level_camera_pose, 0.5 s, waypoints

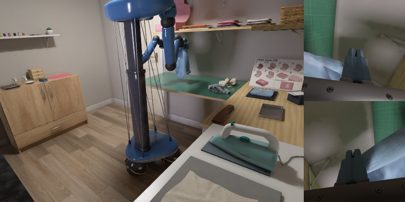R 367 174 1983, 57 47 68, -30 88 -36, 3. L 169 174 2151, 57 47 68, 30 -88 36, 2. Base. Camera 1380, -2 36 93, 100 6 0
R592544746557547568470588464003 L542543788557547568530412536002 B500500500

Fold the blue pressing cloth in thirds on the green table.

R592544746557547567470588464006 L542543788557547568530411536000 B497628501
